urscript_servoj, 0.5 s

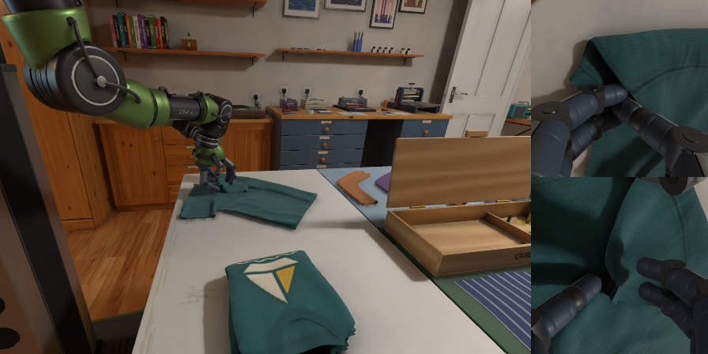R joints -45 7 76 12 -95 23, 390 107 31, 35 23 -91, 87 29 41, 29, tips 0 -24 146, 12 22 147, -12 23 146. L joints 22 -20 92 62 -65 84, 380 203 16, 20 -24 -95, 62 -72 31, 0, tips 0 3 144, 12 -2 145, -12 -3 146. Torso joints 768. Base. Camera 283 -655 362, 29 88 -37, 95 -30 3
servoj([-0.7913, 0.1171, 1.3323, 0.2015, -1.6646, 0.4019]) # right
rq_move(196) # right
set_thumb([0.000, -0.024, 0.146]) # right
set_index([0.012, 0.022, 0.147]) # right
set_middle([-0.012, 0.023, 0.146]) # right
servoj([0.3875, -0.3409, 1.6117, 1.0861, -1.1399, 1.4744]) # left
rq_move(255) # left
set_thumb([0.000, 0.003, 0.144]) # left
set_index([0.012, -0.002, 0.145]) # left
set_middle([-0.012, -0.003, 0.146]) # left
set_torso([0.768])
set_base([0.000, 0.000, 0.0000])

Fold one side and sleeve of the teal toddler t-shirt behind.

servoj([-0.7956, 0.0914, 1.4002, 0.1741, -1.7138, 0.3715]) # right
rq_move(191) # right
set_thumb([0.000, -0.025, 0.146]) # right
set_index([0.012, 0.024, 0.147]) # right
set_middle([-0.012, 0.024, 0.146]) # right
servoj([0.3740, -0.3366, 1.6722, 1.0323, -1.2284, 1.4936]) # left
rq_move(242) # left
set_thumb([0.000, 0.012, 0.145]) # left
set_index([0.012, -0.011, 0.147]) # left
set_middle([-0.012, -0.011, 0.147]) # left
set_base([0.000, 0.000, 0.0004])
